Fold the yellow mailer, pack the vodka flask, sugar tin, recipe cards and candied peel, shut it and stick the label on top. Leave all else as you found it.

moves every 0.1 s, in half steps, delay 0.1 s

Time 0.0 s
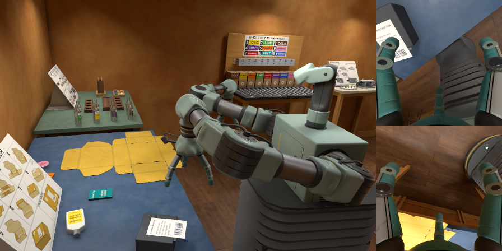C520 R557636604500600500513500401142t500418647i571541647m429541647e516576548 L505620450500600500487500599142t500582647i571459647m429459647e532566385

R502496499 L504498498
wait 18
R503494496 L502494499
R503486496e498492496 L502484499e499490503
R504472498e498478496 L502472499e499476503
R502456499e498462496 L504454498e499460503
R502440499e498448496 L504440498e499446503
R504430498e498438496 L503430496e501438502
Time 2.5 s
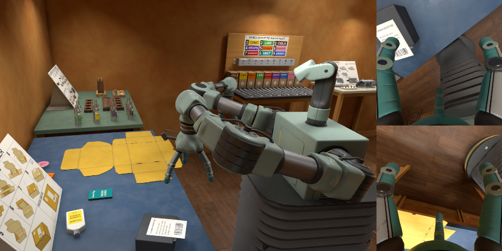C520 R557632604500600500513500401142t500418647i571541647m429541647e517573548 L505616450500600500487500599142t500582647i571459647m429459647e532563385

R504426498e498436496 L503428496e499436503
R504428498e498436496 L503430496e499436503
R502432499e498440496 L504434498e499438503
R502438499e498444496 L502438499e499442503
R502438499e498446496 L502440499e499442503
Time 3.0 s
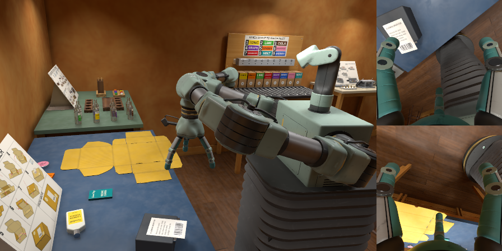C520 R557619604500600500513500401142t500418647i571541647m429541647e517561548 L505603450500600500487500599142t500582647i571459647m429459647e532551385

R501438497e498446496 L502440499e499444503
R503440496e496448497 L504442498e499444503
R503440496e496448497 L504442498e497444504
R504438498e496446497 L504440498e497444504
R502438499e496444497 L504438498e497442504
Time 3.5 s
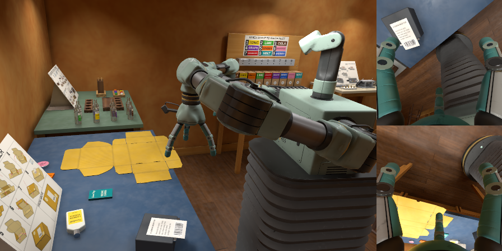C520 R557608604500600500513500401142t500418647i571541647m429541647e517550548 L505593450500600500487500599142t500582647i571459647m429459647e532540385

R502434499e498440496 L504434498e499440503
R502436499e498444496 L504436498e499442503
R504440498e498446496 L504440498e499444503
R504448498e496456497 L503450496e496452502
R504462498e495466498 L501462497e496462500
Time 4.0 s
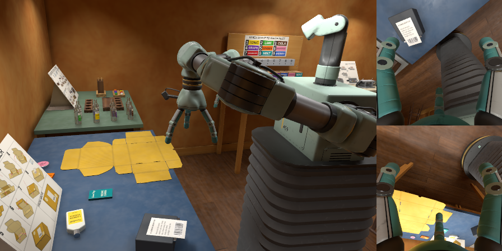C520 R557598604500600500513500401142t500418647i571541647m429541647e517539548 L505582450500600500487500599142t500582647i571459647m429459647e532529385

hold
hold
hold
L504496498
hold
hold
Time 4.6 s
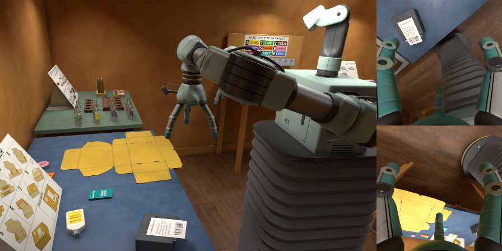C520 R557594604500600500513500401142t500418647i571541647m429541647e516534548 L505578450500600500487500599142t500582647i571459647m429459647e531524385

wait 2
B500496501
B501491501
B502484502
B502479503
B503472505
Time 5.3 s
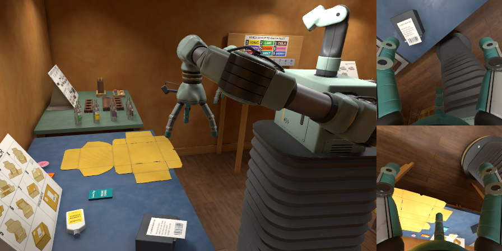C520 R556593606500600500514500401142t500418647i571541647m429541647e516534551 L505578452500600500486500599142t500582647i571459647m429459647e531524388

B503467506
B504461506
B505457507
R502496499 B506452507
B506448508
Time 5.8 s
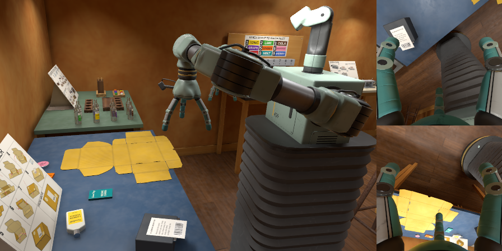C520 R549594622500600500516500401142t500418647i571541647m429541647e510534565 L501578467500600500484500599142t500582647i571459647m429459647e528524403

B506443509
B506440510
B506437510
B507435510
B507433510
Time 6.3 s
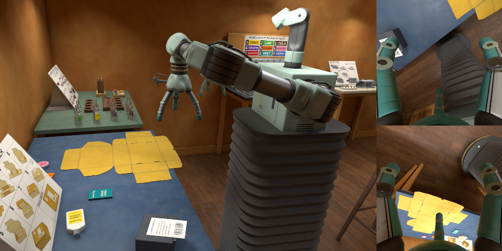C520 R537594648500600500519500402142t500418647i571541647m429541647e500534589 L494578491500600500481500598142t500582647i571459647m429459647e523524427

B507432511
B507431511
B508431511
B508431511
B508432511
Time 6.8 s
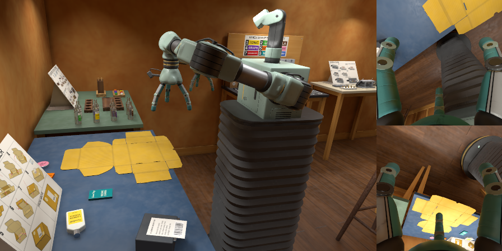C520 R522594677500600500522500403142t500418647i571541647m429541647e487534618 L484578519500600500478500597142t500582647i571459647m429459647e516524457

B507434510
B507436510
B506439510
B506442509
B506446508
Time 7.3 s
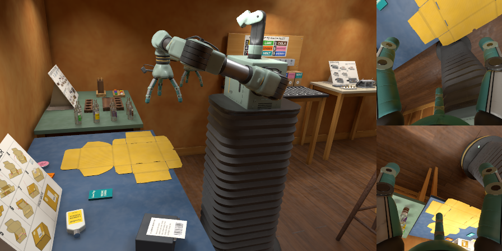C520 R507594703500600500526500403142t500418647i571541647m429541647e473534644 L475578544500600500474500597142t500582647i571459647m429459647e509524484

B506449508
B505454508
B504459507
B504464505
B503469504
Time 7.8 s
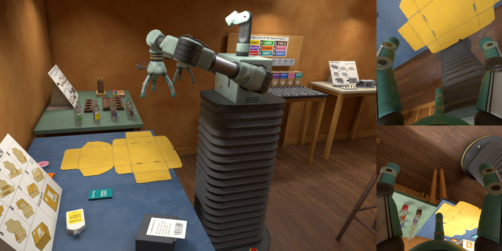C520 R493594726500600500529500404142t500418647i571541647m429541647e462534664 L466578566500600500472500596142t500582647i571459647m429459647e502524505

B502475504
B502481503
B501487502
hold
hold
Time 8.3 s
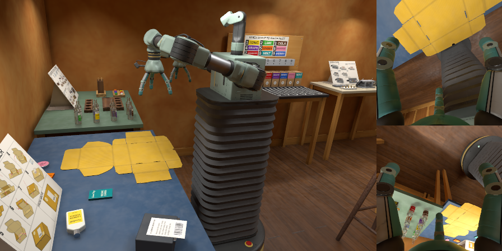C520 R487594736500600500530500404142t500418647i571541647m429541647e457534674 L462578576500600500470500596142t500582647i571459647m429459647e499524515

hold
hold
hold
hold
R490498498t500506500i495497500m505497500 L490498498t500494500i495503500m505503500
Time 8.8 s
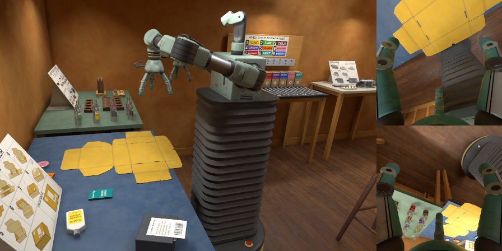C520 R488593736500600500530500404142t500418647i571541647m429541647e457534674 L462578575500600500470500595142t500582647i571459647m429459647e499524516

R483496493t500512500i490494500m510494500 L483498493t500488500i489506500m511506500
R481496489t500511500i490494500m510494500 L483498488t500488500i490506500m510506500
Rt500509499i491495499m509495499 Lt500491500i491505500m509505500
Rt500506500i491495500m509495500 Lt500494500i491506500m509506500
Rt500505500i490495500m510495500 L502496499t500495500i490506500m510506500
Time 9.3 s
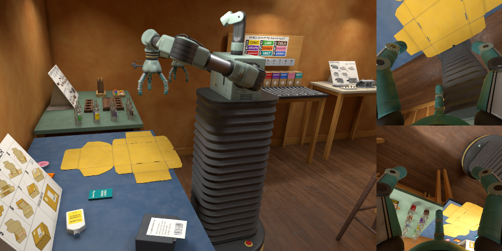C520 R485593735500600500530500404121t500431647i559534647m441534647e456535672 L459578575500600500470500596122t500569647i560466647m440466647e499524516

Rt500506500i490494500m510494500 Lt500495500i490505500m510505500
Rt500507500i490494500m510494500 Lt500493500i490505500m510505500
R504496498t500508500i490494500m510494500 Lt500493500i490506500m510506500
Rt500508500i490494499m510494499 Lt500492500i490506500m510506500
R505494496t500508500i490494495m510494495 Lt500492500i490506496m510506496
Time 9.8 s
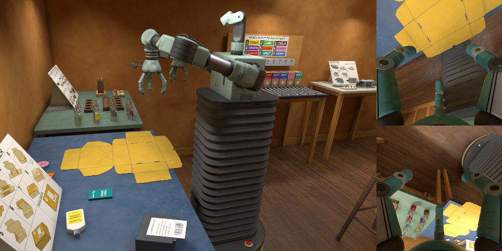C520 R485594736500600500530500404092t500441647i545526647m455526647e456535672 L459578575500600500470500596093t500559647i545474647m455474647e499524516

R507492497t500508500i490494491m510494491 L505496497t500491500i490506491m510506491
Rt500509500i488493487m512493487 L507496497t500491500i489506487m511506487
Rt500511495 Lt500490496i491505489m509505489
Rt500512492i497498495m503498495 L505496497t500488491i497502494m503502494
R504496498t500512488i498499498m502499498 Lt500488489i498501498m502501498
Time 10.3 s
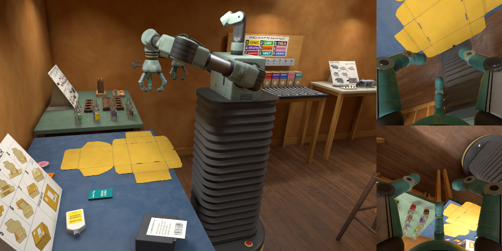C520 R485593735500600500530500404056t500455646i527516634m472516634e457534672 L459578574500600500470500595058t500545646i528484635m472484635e499524516

Rt500512492i497498499m503498499 Lt500489491
Rt500511498i489494494m511494494 Lt500491499i492505497m508505497
Rt500498501i500500501m500500501 Lt500503504i499501500m501501500
Rt500498497i503502501m497502501 Lt500502500
Rt500499496 Lt500499495
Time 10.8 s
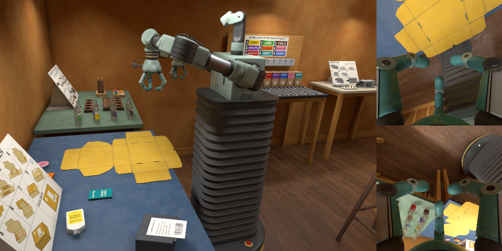C520 R485593735500600500530500404035t500471636i521512630m479512630e457534672 L459578574500600500470500596040t500531638i523487631m477487631e499523516

Lt500494495i494503497m506503497
L504500500502502499500t500501499i501499500m499499500
L504502505504502498500t500500499
L506506508507504497500e497508499
L506508513512506497500i502499501e497508499
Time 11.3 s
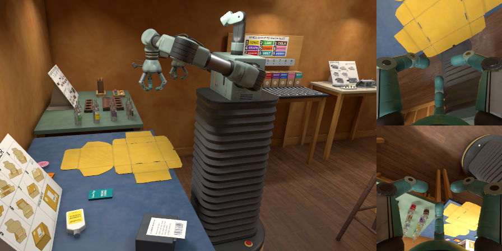C520 R485593735500600500530500404044t500470632i526515632m474515632e457534672 L460578575500600500471500596042t500531634i524486632m476486632e499524516

L508512516515508495500e498510496
L510514520517510494500e498512496
L511516523521512492500e496518495
L511518528524512491500e496518495
L512518534529512491500e497520493
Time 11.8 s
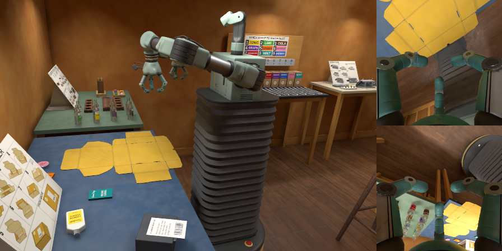C520 R485593735500600500530500404044t500470632i526515632m474515632e457534672 L460580578504600509476492597044t500530633i526485633m474485632e499525515

L512518539533512491500e497520493
L512518543538510491500e497522490
L510514548540510492500e497524490
L509512551545506492500e497528488
L506508555549504492500e498534486
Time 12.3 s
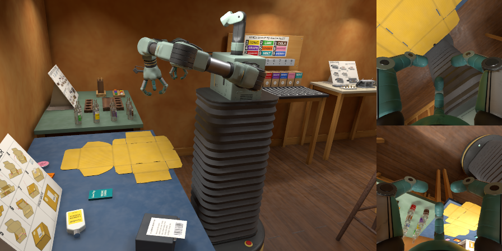C520 R485593735500600500530500404044t500470632i526515632m474515632e457534672 L462584586512595528482474595044t500530633i526485633m474485632e498529513

L501504557552500493500e498536486
L495500558555496494500e498532487
L488494557557490495500e499536485
L478488555559484494500e501536484
L469484551560478496500e502540481
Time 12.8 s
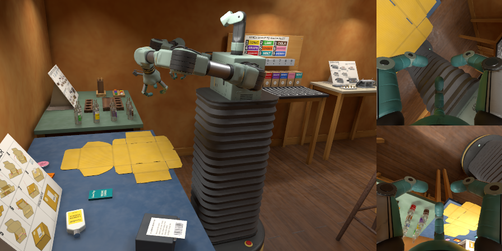C520 R485593735500600500530500404044t500470632i526515632m474515632e457534672 L462585598516580557481446582044t500530633i526485633m474485632e498534511

L457480545559470494500e501540484
L446478535558464492500e501544484
L434476525557456488500e501548484
L426474513555450485500e506550480
L419474501554444478500e507552479
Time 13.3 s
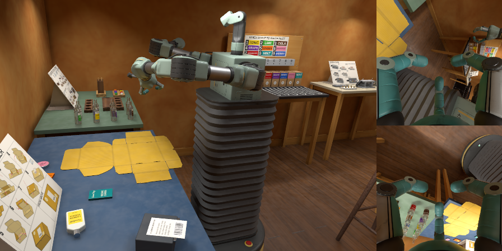C520 R485593735500600500530500404044t500470632i526515632m474515632e457534672 L453581608506553585465421551044t500530633i526485633m474485632e499541507

L415474490554440470500e507552481
L414476477553436459500e508554480
Re498506496 L413478466554436447500e509556482
L416480458556438437500e511560481
L418482449561440428500e510560484
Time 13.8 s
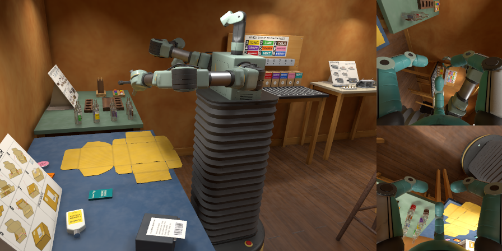C520 R485593735500600500530500404044t500470632i526515632m474515632e457534672 L436576607479523595438422505044t500530633i526485633m474485632e500549503

L423486442564444420500e514560482
L427492435569448413500e515558484
L432498428574452409500e514562487
L437506424577454407500e514564489
L441518419579458406500e518560487
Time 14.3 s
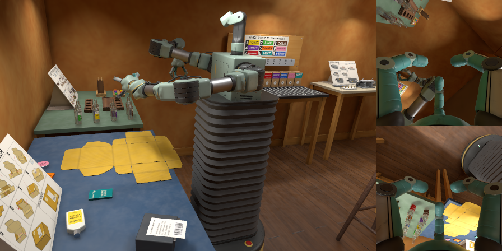C520 R485593735500600500530500404044t500470632i526515632m474515632e457534672 L420573596451503587416470454044t500530633i526485633m474485632e503560500

L444532416577458405500
L446548411575460406500
L451564408569460407500
L457584405560458407500
L462606403544458408500e515538495
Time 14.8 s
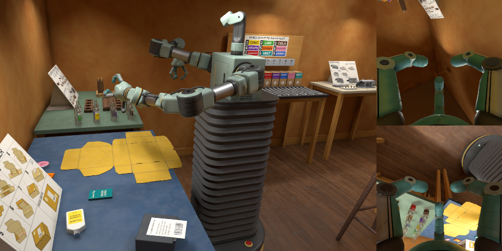C520 R485593735500600500530500404044t500470632i526515632m474515632e457534672 L408579580430501571437546437044t500530633i526485633m474485632e507571497

L474622404526460412500e510526497
L488628410508468419500e505520502
L503624419491476427500e500512504
L515616426480484434500e496506506
L524606431474490441500e495502507
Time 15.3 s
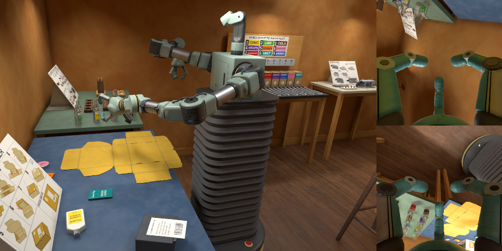C520 R485593735500600500530500404044t500470632i526515632m474515632e457534672 L402600564422528556485578439044t500530633i526485633m474485632e510577496

L534596433470494446500e493500508
L539584433469498449500e492500511
L547574435469502453500e491496509
L550566438471504454500e490498511
L554558441472506456500e490496511
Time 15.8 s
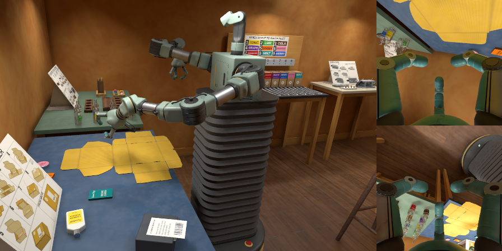C520 R485593735500600500530500404044t500470632i526515632m474515632e457534672 L407620550436564543516566427044t500530633i526485633m474485632e509577496

L555550443476508458500e490498511
L556542446478510459500e490498511
L556536451480510463500e492500511
L555528453482510467500e491498509
L553524457483510468500e492498511
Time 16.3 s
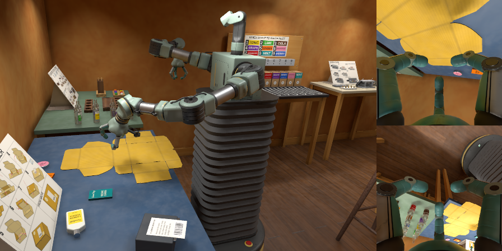C520 R485593735500600500530500404044t500470632i526515632m474515632e456534672 L418633538461586533529545416044t500530633i526485633m474485632e509576497

L552518460486510471500e491498509
L549514463487510473500e492502511
L544510468491510476500
L540508472490510478500
L534506475491510482500
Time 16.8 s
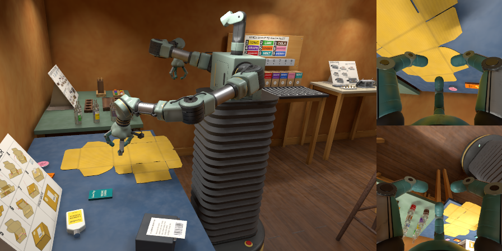C520 R485593735500600500530500404044t500470632i526515632m474515632e457534672 L428637531479594526531531410044t500530633i526485633m474485632e508576497

L532504478492508484500
L527502483496506487500
L523500484497504488500e494504510
L519500489498504492500
L514498491497504495500
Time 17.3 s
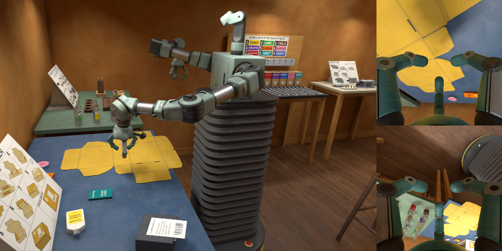C520 R485593735500600500530500404044t500470632i526515632m474515632e456534672 L433638527490597523529524407044t500530633i526485633m474485632e508575497

hold
hold
hold
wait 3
R504496498500502500500
R504496500502506499500
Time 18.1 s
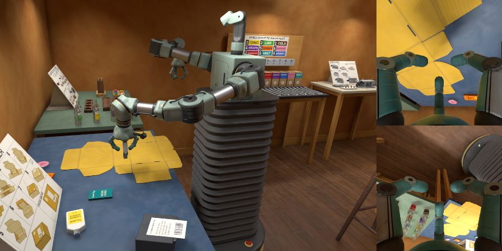C520 R485593735500600500530500404044t500470632i526515632m474515632e456534672 L435639526494597521528522407044t500530633i526485633m474485632e508576498

R505498502502510499500
R506498504504514500500
R507498505504516500500
R510498506504520500500
R511498508506524499500
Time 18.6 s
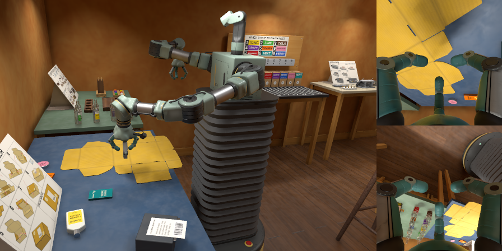C520 R486593736501600502523501403044t500470632i526515632m474515632e456536672 L435638526494597521528522407044t500530633i526485633m474485632e508576498

R511498510507528501500e496520495
R512498512509530500500
R515498513509534500500
R515498513509536500500
R516496515512540501500
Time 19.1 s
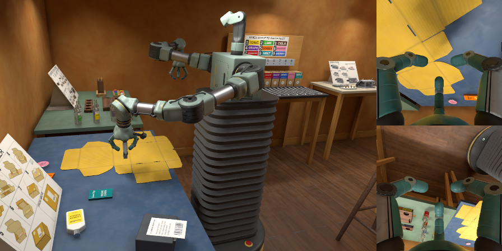C520 R487593738502600506504506400044t500470632i526515632m474515632e456539673 L435639526494597521528522407044t500530633i526485633m474485632e508576498

R517496516512542503500
R518496518514546502500e496540500
R518494518515548504500e496542502
R518494520517552503500e496542497
R519492522519554507500e498548501 Le496504506
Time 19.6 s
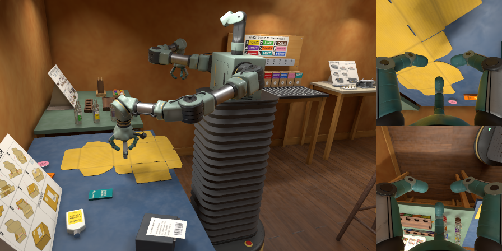C520 R490593742503599514476514404044t500470632i526515632m474515632e455546674 L435638526494597521528522407044t500530633i526485633m474485632e508576498

R520492524521556507500e497550504
R520488524522558509500
R520486524525560510500
R521484525526560512500
R521482525527562514500
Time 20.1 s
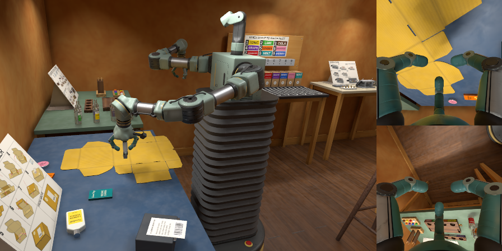C520 R493592746506597524445523420044t500470632i526515632m474515632e455555676 L434638526493597521528522407044t500530633i526485633m474485632e508576498

R520480528528562517500e506560508
R518478529531564518500e507562505
R517474527533564522500
R517472527534564524500
R515468526535564527500
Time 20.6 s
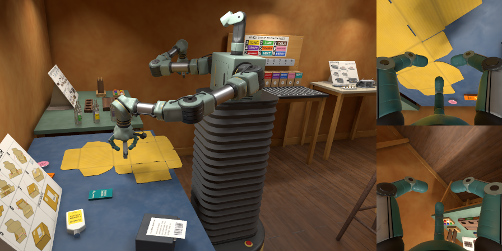C520 R496588753509591541414528457044t500470632i526515632m474515632e456566678 L435639526494597521528522407044t500530633i526485633m474485632e508576498

R513466527537562531500
R510464526541560534500e522570514
R508462525542558537500
R506460522542558542500
R503456521543556544500
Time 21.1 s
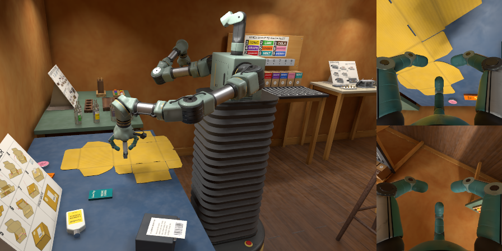C520 R498582758512581558401514501044t500470632i526515632m474515632e460578682 L435638526493597521528522407044t500530633i526485633m474485632e508576498

R498454519543552548500
R493452517544548550500e536568518
R488452512544544554500
R485452510545540556500
R480452505544534559500
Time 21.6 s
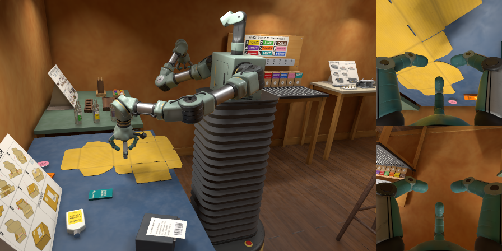C520 R497573762511565575408478532044t500470632i526515632m474515632e466590686 L435638526494597521528522407044t500530633i526485633m474485632e508576498

R476454501543530561500
R471454496540524565500
R465456492539520568500
R460458486536514569500
R453462480533508568500
